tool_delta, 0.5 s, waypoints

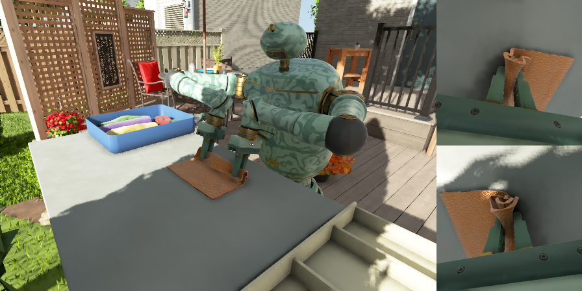R -46 408 864, -26 94 -20, 64 33 70, 14. L 66 406 725, -24 95 -20, -70 -31 -64, 14. Base. Camera 1232, 0 39 92, 100 -1 0

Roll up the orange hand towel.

R500499500499499500492 L501501502501500500491 B500500500
